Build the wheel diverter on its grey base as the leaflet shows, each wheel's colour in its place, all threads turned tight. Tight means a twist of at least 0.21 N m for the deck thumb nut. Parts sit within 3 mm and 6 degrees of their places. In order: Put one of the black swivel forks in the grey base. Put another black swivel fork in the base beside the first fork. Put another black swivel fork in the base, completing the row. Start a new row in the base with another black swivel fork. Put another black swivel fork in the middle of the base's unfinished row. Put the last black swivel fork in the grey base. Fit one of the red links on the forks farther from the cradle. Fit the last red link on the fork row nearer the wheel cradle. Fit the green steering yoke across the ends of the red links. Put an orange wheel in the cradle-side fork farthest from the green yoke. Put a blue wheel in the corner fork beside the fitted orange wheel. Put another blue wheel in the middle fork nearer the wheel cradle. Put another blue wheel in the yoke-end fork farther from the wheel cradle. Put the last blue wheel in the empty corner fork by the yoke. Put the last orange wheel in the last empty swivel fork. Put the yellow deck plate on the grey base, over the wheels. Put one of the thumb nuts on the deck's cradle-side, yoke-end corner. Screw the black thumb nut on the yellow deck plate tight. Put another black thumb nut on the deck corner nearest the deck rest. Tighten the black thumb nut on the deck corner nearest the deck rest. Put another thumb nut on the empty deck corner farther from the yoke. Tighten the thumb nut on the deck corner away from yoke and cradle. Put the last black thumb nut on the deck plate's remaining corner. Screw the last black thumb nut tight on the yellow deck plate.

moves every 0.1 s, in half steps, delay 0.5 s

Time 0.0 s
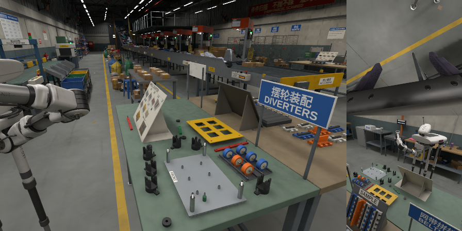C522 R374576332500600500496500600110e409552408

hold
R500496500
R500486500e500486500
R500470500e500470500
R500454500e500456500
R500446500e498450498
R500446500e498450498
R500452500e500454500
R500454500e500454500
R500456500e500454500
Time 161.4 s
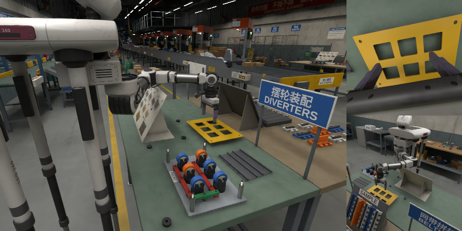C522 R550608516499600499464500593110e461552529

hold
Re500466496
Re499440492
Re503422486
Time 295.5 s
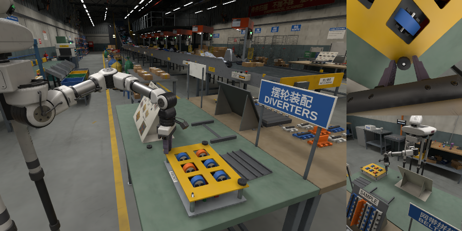C522 R490616436500600499501499400038e417544488

R500500500500380502500
R500500500500380500500
R500500500500378500500
R500500500500386500462
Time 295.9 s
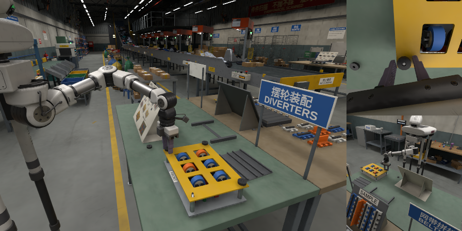C522 R490616436500600499568499427038e417540487

R500500502500426500500
R500500500500468500500
hold
hold
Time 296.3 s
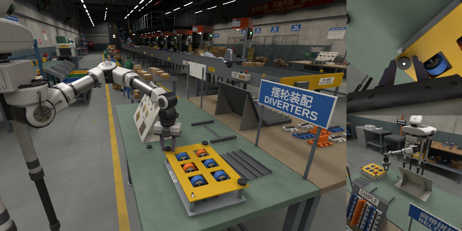C522 R489616436500600499600500502038e417535485

R498500500
hold
hold
R498500500500548500500
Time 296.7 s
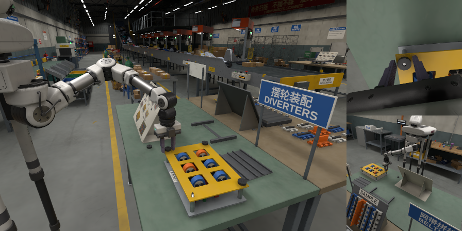C522 R490616436500600499589500545031e417533484

R498500500500596500500
R498500500500620500500
R498500500500622500500
R500500500500622500500
R500500500500622500500e499530510
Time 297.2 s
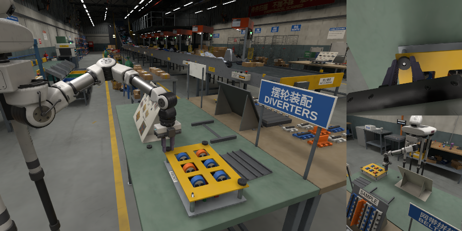C522 R490616436500600499590500543027e417533484

R500500500500622500500
R500500500498622500500
R500500500498620500500
R500500500498620500500
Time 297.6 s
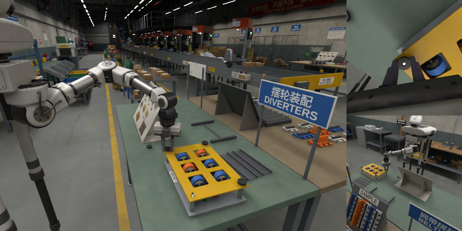C522 R490616436500600499593500464027e417538486

R500500498498622500500
R500500498498622500500
R500500498498622500500
R500500498498622500500
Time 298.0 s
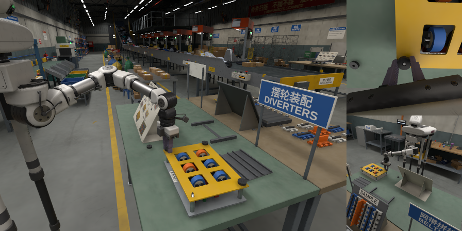C522 R489616436500600500534500406027e417543488

R500500498498622500500
R500500498498620500500
R500500498498620500500
R500500496498622500500
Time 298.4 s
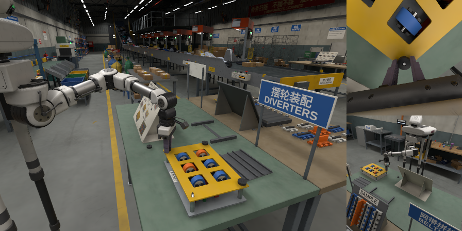C522 R489616436500600500453500412027e417546488

R500500496498622500500e498520504
R500500496498622500500
R500500496498622500500
R498500496498622500500
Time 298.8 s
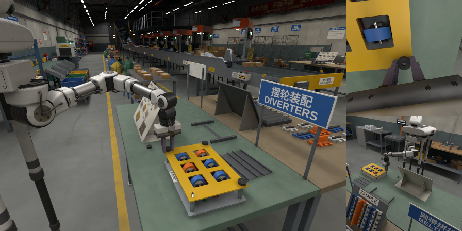C522 R490616436500600500403500477027e417548489

R498500496498622500500
R498500496498622500500
R498500496498620500500
R498500496498614500511
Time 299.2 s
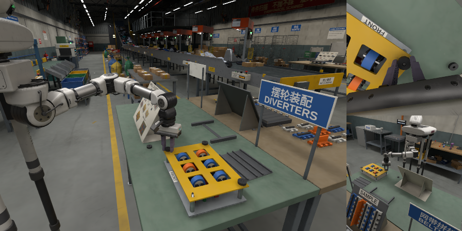C522 R490616436500600500418500558027e417551489

R498500498498574500500
R498500498498532500500
hold
R500502500500492500500
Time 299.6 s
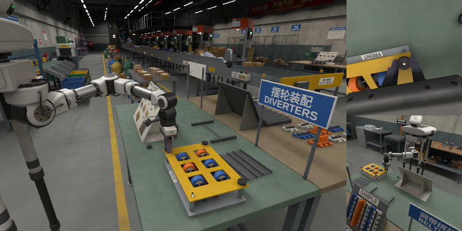C522 R490616436500600500489500599027e417553490

R500502500500456500500
R500500500500416502500
R500500500500392502500e500500500
R500500500500386500500
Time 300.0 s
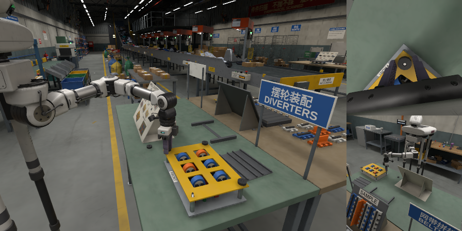C522 R489616436500600499533501595038e417554490

R500500500500388500500
R500500500500388500500
R500500498500388500500
R500500500500386500500
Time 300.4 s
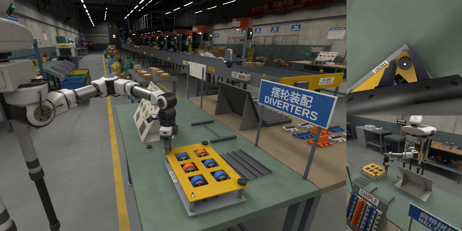C522 R490616436500600499495501600038e417553490

R500502500500386500500
R500500502500388500500
R500500500500388500500
R500500500498388500500
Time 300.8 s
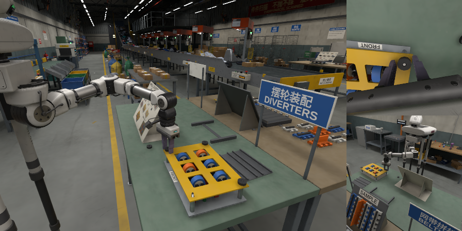C522 R490616436500600499426501567038e417552489

R500500500498388500500
R500500502500388500500
R500500500500386502500
R500500500500386500500
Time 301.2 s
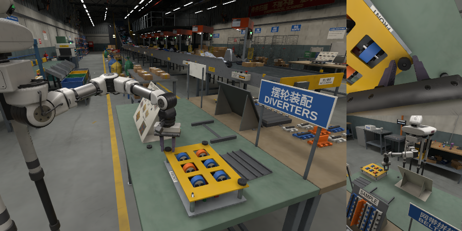C522 R490616436500600500400500495038e417549489

R500500500500388500500
R500500500500388500500
R500500500500388500500
R500500500500388500500
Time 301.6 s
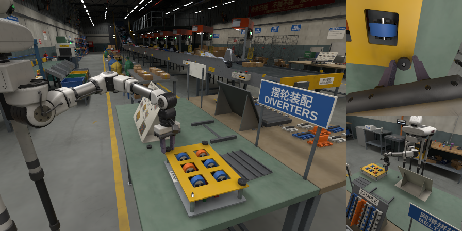C522 R490616436500600499441499419038e417547489

R500500500500388502500
R500500500500388502500
R500500500500388500500
R500500500500394500462
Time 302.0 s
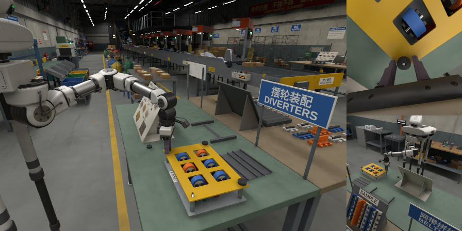C522 R490616436500600499515499401038e417544488

R500500500500430500500
hold
hold
R500500500500500500500
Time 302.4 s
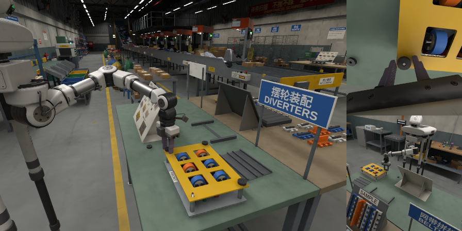C522 R490616436500600499574499433038e417540487

hold
hold
hold
R500500500500544500500
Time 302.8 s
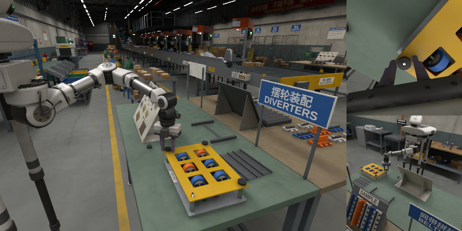C522 R490616436500600499595500468034e417538486

R500500500500586500500
R500500500500610500500
R500500500500610500500
R500500500500612500500
R500500500500612500500e497524508
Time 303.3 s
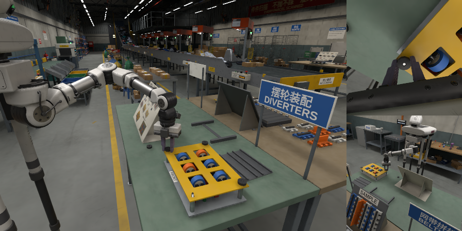C522 R490616436500600499594500467027e417539487

R500500498498612500500
R500502498498612500500
R500502498498612500500
R500502498498612500500
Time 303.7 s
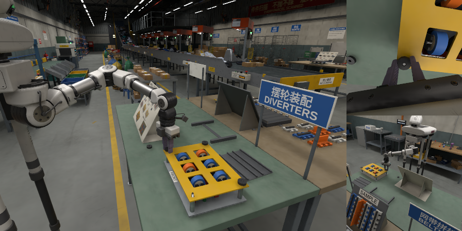C522 R490616436500600499546499411027e417542487

R500502498498612500500
R500502498498608500500
R500502498500590500500
R500502498500572500500
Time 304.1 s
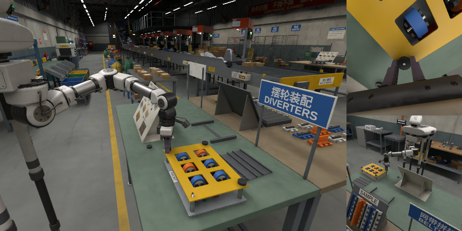C522 R490616436500600500471500404027e417546488

R500502498500560500500
R500502498498558500500
R500502498498556500500
R500502498500556500500
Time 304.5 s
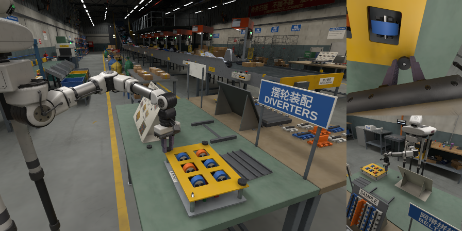C522 R490616436500600499413500451027e417548489

R500502496500558500500
R500502496498558500500
R500502496498558500500
R500502498500558500500e500516502
